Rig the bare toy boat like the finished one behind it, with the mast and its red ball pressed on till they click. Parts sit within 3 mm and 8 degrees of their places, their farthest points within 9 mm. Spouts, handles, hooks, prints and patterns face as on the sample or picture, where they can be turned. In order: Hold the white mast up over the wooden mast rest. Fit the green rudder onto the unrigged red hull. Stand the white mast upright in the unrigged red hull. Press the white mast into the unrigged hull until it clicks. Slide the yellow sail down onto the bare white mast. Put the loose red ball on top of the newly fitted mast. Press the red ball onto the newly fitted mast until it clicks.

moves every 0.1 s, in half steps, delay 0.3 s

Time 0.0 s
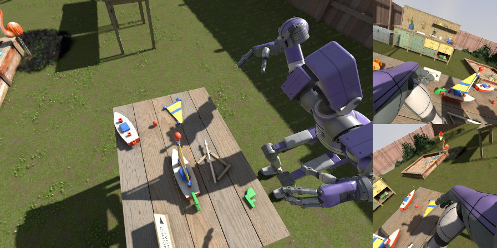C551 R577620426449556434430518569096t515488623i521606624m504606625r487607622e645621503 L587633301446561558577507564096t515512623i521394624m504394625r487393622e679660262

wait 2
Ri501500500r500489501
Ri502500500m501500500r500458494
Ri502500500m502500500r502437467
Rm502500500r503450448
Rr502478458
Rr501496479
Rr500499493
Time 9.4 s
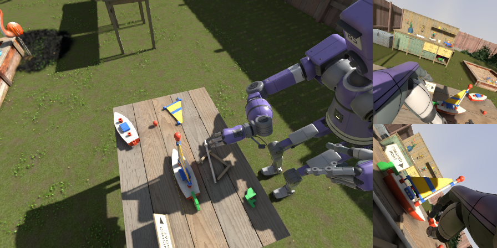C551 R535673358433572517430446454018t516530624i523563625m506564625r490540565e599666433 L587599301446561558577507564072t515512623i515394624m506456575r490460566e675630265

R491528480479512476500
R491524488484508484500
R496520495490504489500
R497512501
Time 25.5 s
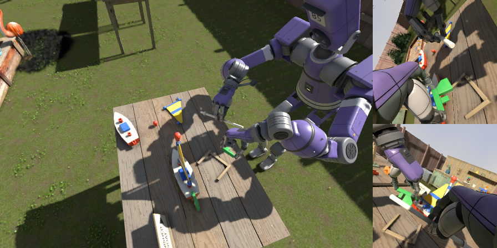C551 R541652378492591460435465432005t516536624i524555625m506555626r490543556e569659477 L546656340473591468576499435032t515486624i515423625m506455563r490458556e640644334

B498462524
B498461525
B498461526
B498460526
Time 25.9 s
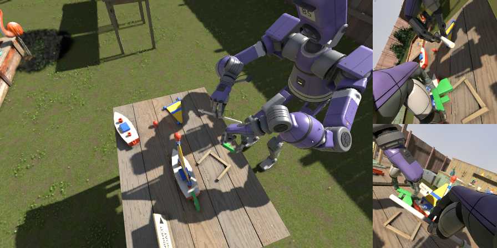C551 R540652383494591460440465428005t516536624i524555625m506555626r490543556e560659483 L547656345475591466580499440032t515486624i515423625m506455563r490458556e642644345

B498459526
Lt500479496r500499500 B498458526
B498457527
B498457528
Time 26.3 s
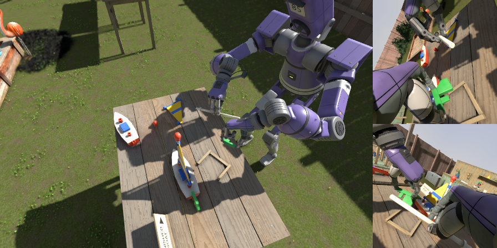C551 R538652388497591460445465424005t516536624i524555625m506555626r490543556e551659489 L548656350478591465584499446032t515486624i515423625m506455563r490458556e642644357

B498457528
B498457528
B498457528
B498457528
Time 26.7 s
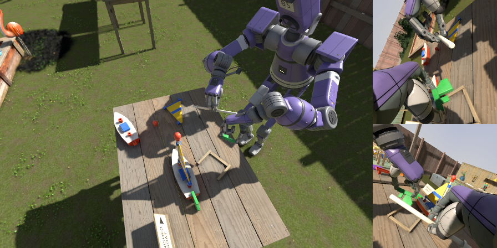C551 R536652393501591459451465420005t516536624i524555625m506555626r490543556e541659494 L548656356481591463588499453032t514486624i515422625m506455563r490457556e642644371

B498456528
B498456528
B498456528
B498456529
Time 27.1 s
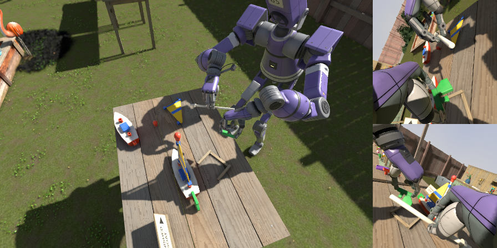C551 R533652397504591460458465416005t516536624i524555625m506555626r490543556e530659499 L548656361484591462592499460032t514486624i515422625m506455563r490457556e640644384

B498456528
B497456528
B497455528
B498456528
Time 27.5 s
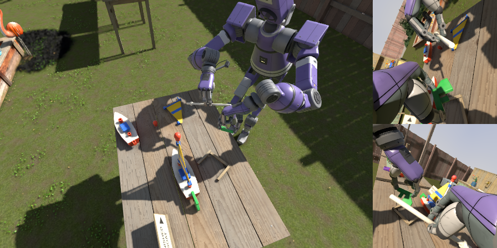C551 R529652402507591460465465413005t516536624i524555625m506555626r490543556e518659503 L548656367487591460595499467032t514486624i515422625m506455563r490457556e638644397

L501500498 B498455529
B498457528
B498457528
Lt502479497 B498458527
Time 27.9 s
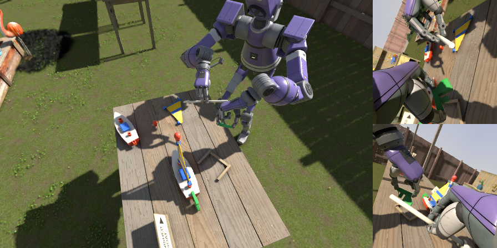C551 R526652406510591461472465411005t516536624i524555625m506555626r490543556e506659506 L547656373490591459597499475032t514486624i515422625m506455563r490457556e634644410

B498458527
B498458527
B498458527
B498459527
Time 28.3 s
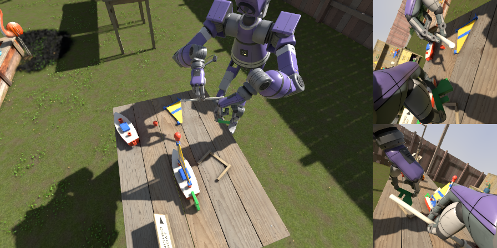C551 R522652410513591462479465409005t516536624i524555625m506555626r490543556e495659508 L545656379493591459599499483032t514486624i515422625m506455563r490457556e629644423

B498459526
B498460525
B498460525
B498461525
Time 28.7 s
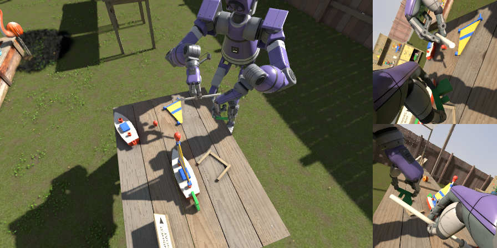C551 R518652413516591463486465408005t516536624i524555625m506555626r490543556e483659509 L544656384496591458599499490032t515486624i515423625m506455563r490457556e624644435

B498462525
B498463524
B498463524
B498464523
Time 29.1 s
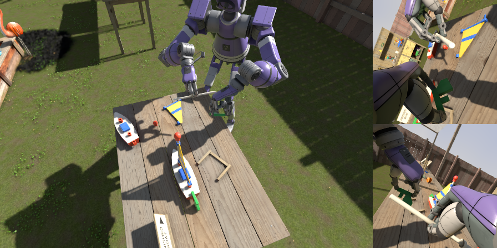C551 R514652416519591464492465407005t516536624i524555625m506555626r490543556e472659510 L542656389499591458600499497032t515486624i515423625m506455563r490457556e618644445

B498465523
B498467521
B498467521
B498467521
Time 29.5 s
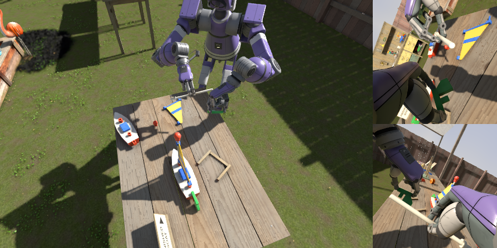C551 R510652419521591465499465406005t516536624i524555625m506555626r490543556e462659509 L540656393502591458600499504032t515486624i515423625m506455563r490457556e612644455

B498468520
B498469520
B498471519
B499473518
